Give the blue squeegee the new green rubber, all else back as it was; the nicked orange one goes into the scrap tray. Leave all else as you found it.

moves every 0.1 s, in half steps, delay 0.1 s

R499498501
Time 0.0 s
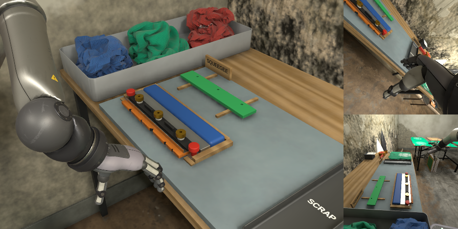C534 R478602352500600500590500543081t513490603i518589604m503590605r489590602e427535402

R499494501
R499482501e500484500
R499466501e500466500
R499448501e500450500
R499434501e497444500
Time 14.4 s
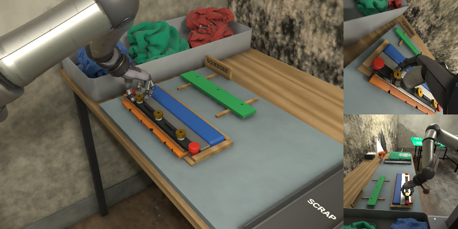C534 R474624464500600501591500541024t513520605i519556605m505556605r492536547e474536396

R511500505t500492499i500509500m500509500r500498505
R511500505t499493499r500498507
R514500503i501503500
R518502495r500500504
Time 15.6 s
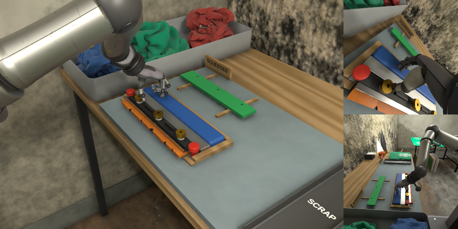C534 R483625466500600500591500543040t507513604i520565605m505565605r492534556e475538395

R476500522t508504500
R469500512t506499500
R467500499499498499500t505495501
R469500489t502493501
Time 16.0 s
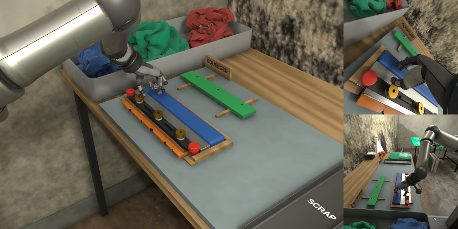C534 R481625470500600501590500543030t515523603i520565605m505565605r492534556e474538398

R474500481t500490501
R481500474t497488501
R494500469500498500500t493487501
R506500470t491488501
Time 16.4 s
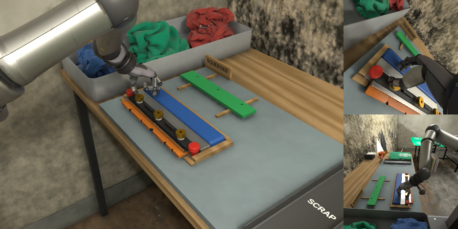C534 R477625468500600500590500544036t521517604i520565605m505565605r492534556e474537398

R518500476t490491500
R527500487t488498500
R528500497t490503499
R521500504t492507500
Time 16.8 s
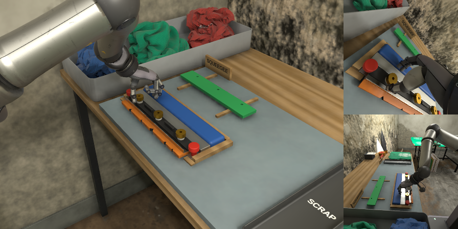C534 R479625464500600500590500544050t512503604i520565605m505565605r492534556e475536395

R514498508t497509500
R507498510500498500500t501509500
R504498510t503508500
R504500510t505507500
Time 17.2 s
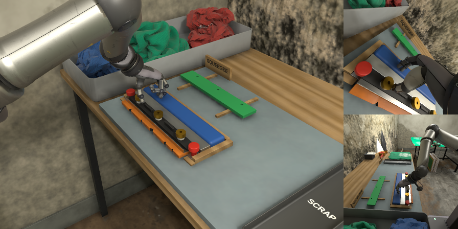C534 R482625465500600500589500545042t506511604i520565605m505565605r492534556e475537394

R503500514t506506500
R500500520t507505500
R493500524t508502500e497510514
R485500524t509500501
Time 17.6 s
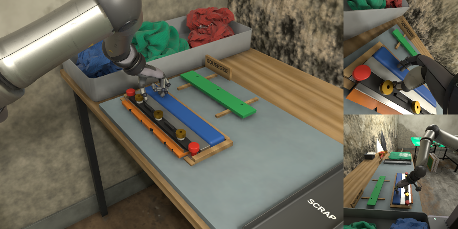C534 R483625467500600500589500545035t507517603i520565605m505565605r492534556e475537395

R476500519t509497501
R468500511500498500500t508495501
R465500499t506492501
R467500488t503490501
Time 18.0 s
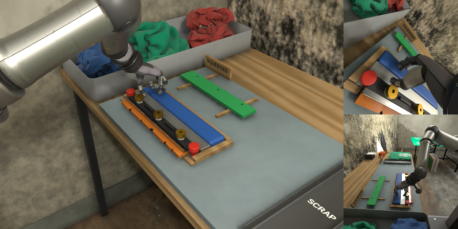C534 R481625470500600500589500546032t516521604i520565605m505565605r492534556e474538398

R474500478t499489501
R484500473t496489501
R497500472t494491500
R508500474500498500500t492494500
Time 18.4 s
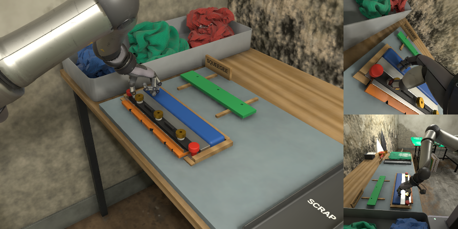C534 R477625467500600500589500546042t520511605i520565605m505565605r492534556e474537397

R519500480t491497500
R525500488t491501500
R527498495t492505500
Rt494509500
